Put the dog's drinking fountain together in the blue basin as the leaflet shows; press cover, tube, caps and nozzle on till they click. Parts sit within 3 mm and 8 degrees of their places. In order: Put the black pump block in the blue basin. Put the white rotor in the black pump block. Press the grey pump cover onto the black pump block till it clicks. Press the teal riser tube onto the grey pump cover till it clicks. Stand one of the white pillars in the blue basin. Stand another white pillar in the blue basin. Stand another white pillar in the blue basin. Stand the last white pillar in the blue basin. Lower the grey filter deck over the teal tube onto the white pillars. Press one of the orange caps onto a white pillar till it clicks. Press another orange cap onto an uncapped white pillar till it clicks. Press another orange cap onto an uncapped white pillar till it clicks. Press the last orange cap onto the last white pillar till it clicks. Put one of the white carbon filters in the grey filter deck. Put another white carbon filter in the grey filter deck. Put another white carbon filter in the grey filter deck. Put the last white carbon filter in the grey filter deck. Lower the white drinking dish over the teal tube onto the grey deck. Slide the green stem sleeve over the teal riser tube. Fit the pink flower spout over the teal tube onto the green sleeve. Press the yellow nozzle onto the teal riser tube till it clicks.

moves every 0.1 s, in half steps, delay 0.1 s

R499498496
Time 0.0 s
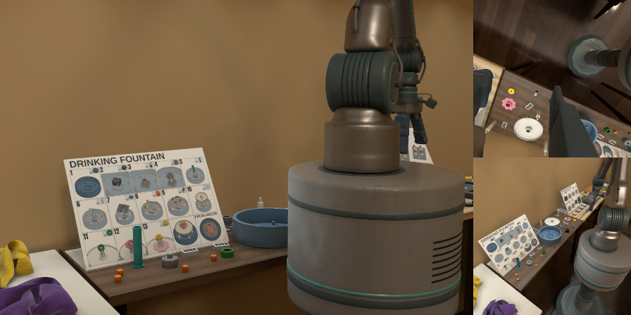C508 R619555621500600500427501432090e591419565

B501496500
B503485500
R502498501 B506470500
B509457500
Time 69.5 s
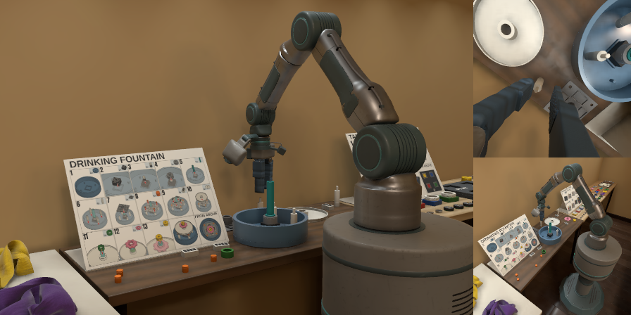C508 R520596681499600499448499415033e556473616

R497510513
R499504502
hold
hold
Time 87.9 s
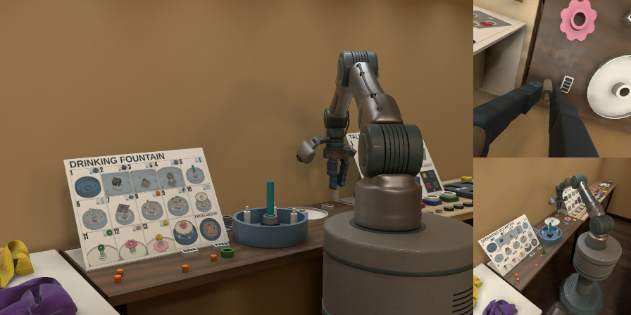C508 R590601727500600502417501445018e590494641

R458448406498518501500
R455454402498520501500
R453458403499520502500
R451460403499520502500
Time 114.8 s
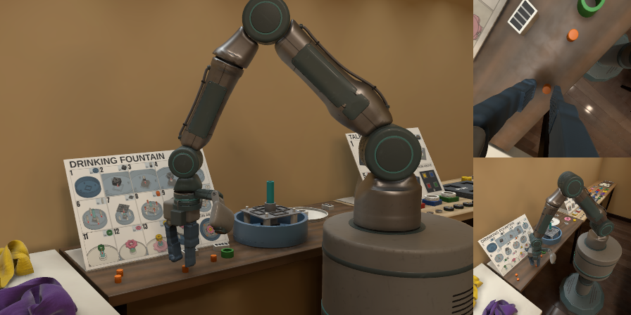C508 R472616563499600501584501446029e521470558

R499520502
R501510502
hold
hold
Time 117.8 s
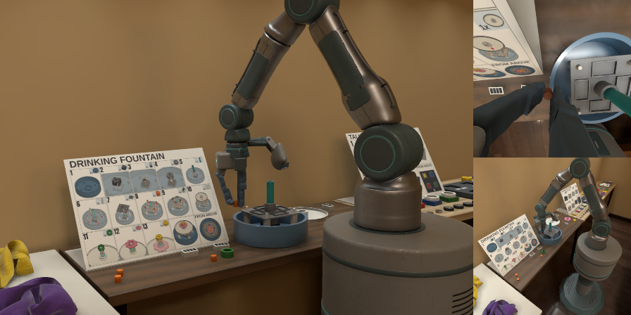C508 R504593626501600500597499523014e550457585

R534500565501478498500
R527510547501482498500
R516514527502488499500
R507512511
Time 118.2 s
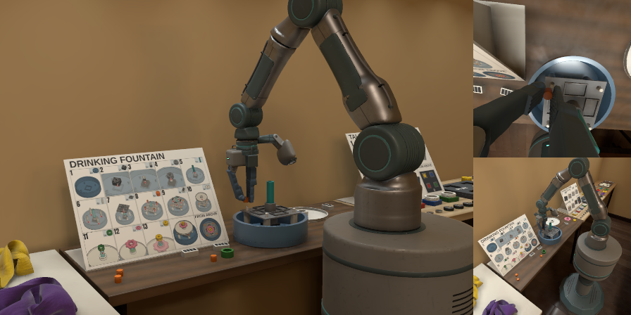C508 R510594639502600500592498539014e553459592

R502506501
R500500500502500499500
hold
hold
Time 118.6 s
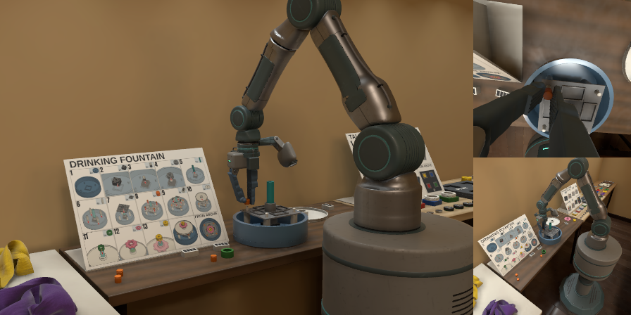C508 R511595640502600501592498540014e552459593

R501498498
hold
R501498498
R501498496
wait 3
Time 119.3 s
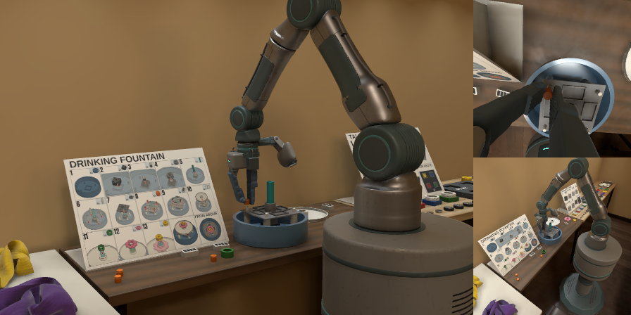C508 R511595639502600501592498539014e552459593

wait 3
R500500500
R501502502499500498500
R503506503497500497500
R502508501
R500508500
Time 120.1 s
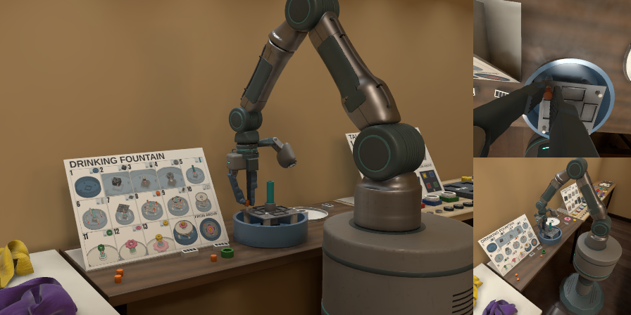C508 R511597640503600500592497539014e551460594

R499508498
R501508498
R502508499
R502508499
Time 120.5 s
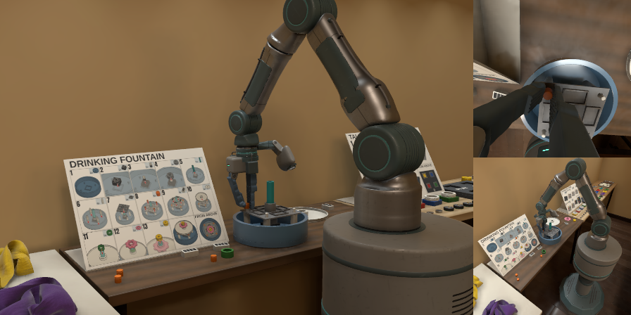C508 R511599640503600500592497539014e550462595

R502508499
R501510498
R501514498
R499518498
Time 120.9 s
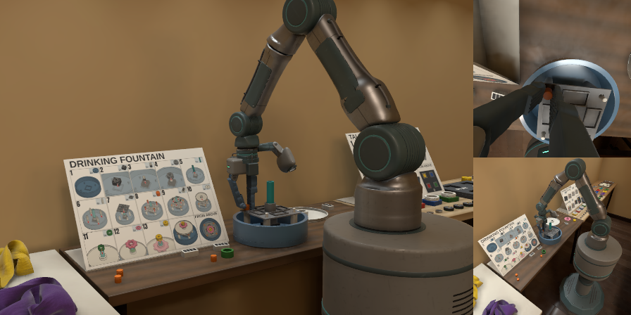C508 R511600640503600500592497539014e550462596

R499522498
R502498499500500500500
R501498498
hold
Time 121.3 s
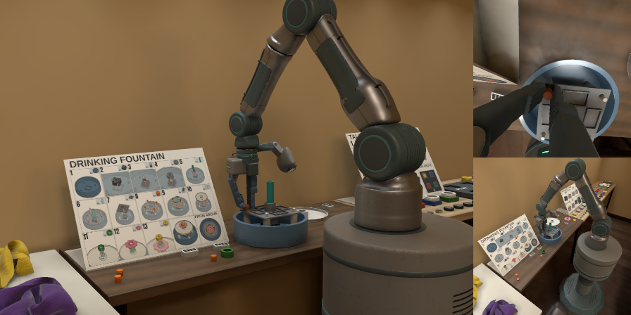C508 R511600640503600500592497539014e550462596

hold
hold
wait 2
R501498498500500500510
hold
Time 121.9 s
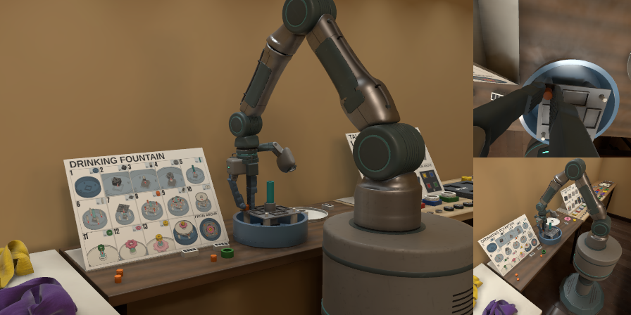C508 R511600640503600500592497539014e550462596

hold
hold
hold
hold
R502496499
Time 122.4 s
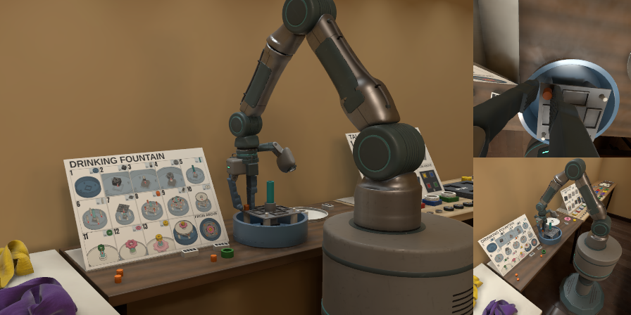C508 R511600640503600500592497539024e550462596

R502490499500500500505
R502476499
R501464498
R492462488500502500500
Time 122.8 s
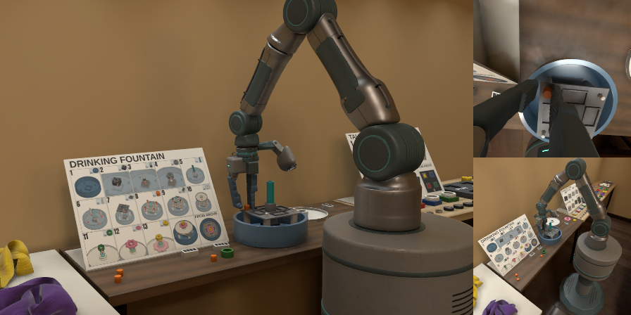C508 R511598640503600500592497539029e551461595

R481468474500504500500
R464480452500508500500
R449490435500510500500
R440500423500512500500
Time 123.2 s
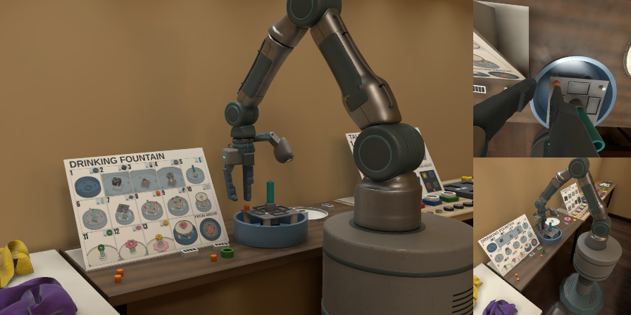C508 R507592635503600500593497536029e552458589

R436508418499512502500
R434512416499512502500
R434514418499514502500
R434514418499514502500
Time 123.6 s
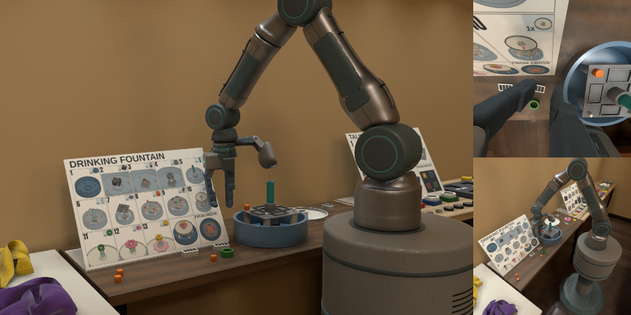C508 R493593618503600501596497528029e545459582

R436514416499512502500
R436514416499512502500
R436514416499514502500
R436516418499514502500
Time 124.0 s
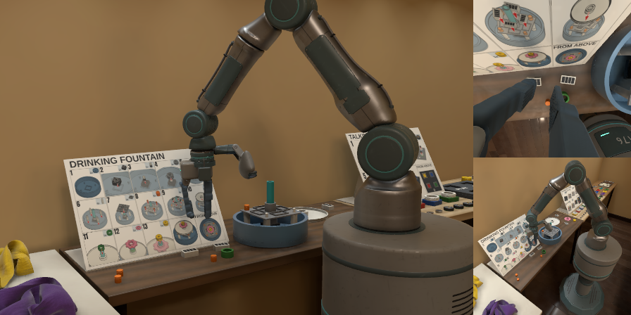C508 R478597600502600501598498518029e536462575

R434514418499512502500
R436514418499512502500
R436516418499514502500
R436516418499514502500
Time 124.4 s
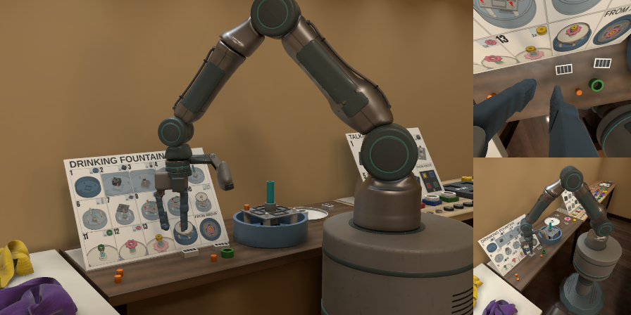C508 R464600582502600501600498508029e526467567

R434518418499512502500
R437518420499512502500
R437520420499512504500
R440522423499512504500
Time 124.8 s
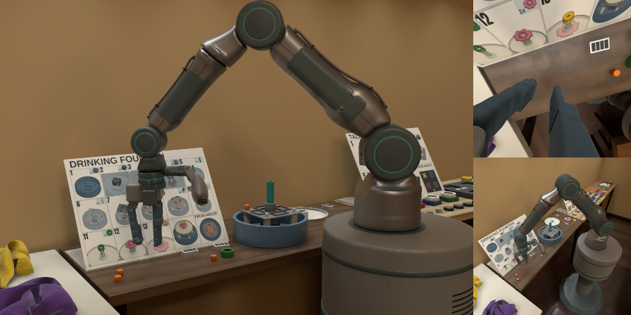C508 R449604565501600501600499498029e517474559

R446526430499512502500
R456528444499510502500
R466528457501506502500
R481520474501504502500
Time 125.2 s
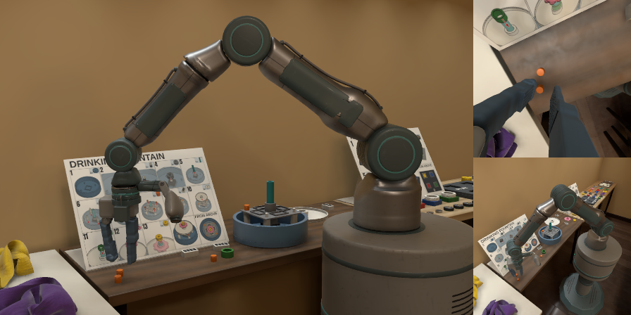C508 R437610550500600501599500489029e509483551

R492512488
hold
hold
hold
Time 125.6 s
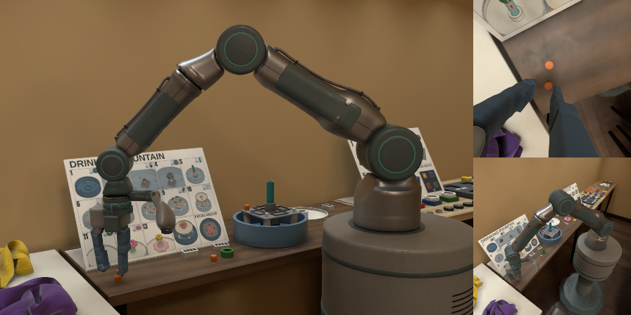C508 R434614546500600501599501488029e506487549

R502498499
hold
R502498501
hold
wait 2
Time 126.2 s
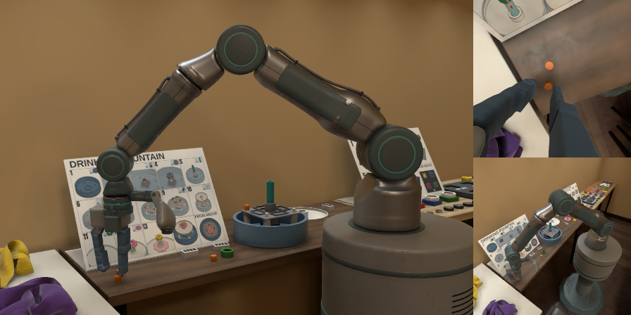C508 R434614546499600501599501488029e506487549

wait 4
R504496501
hold
hold
hold
R502496499
hold
hold
R504504499
R503514497
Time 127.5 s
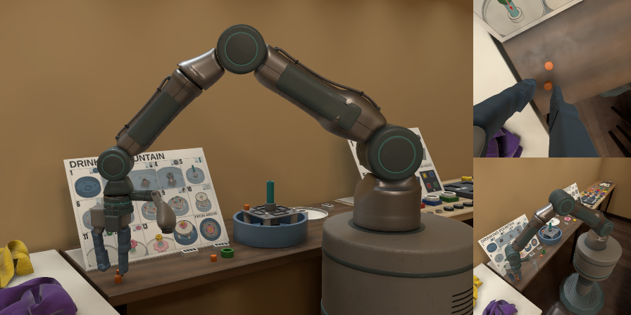C508 R434614547499600501599501488029e507487549

R501524498
R499526498
R500520500
R500510500
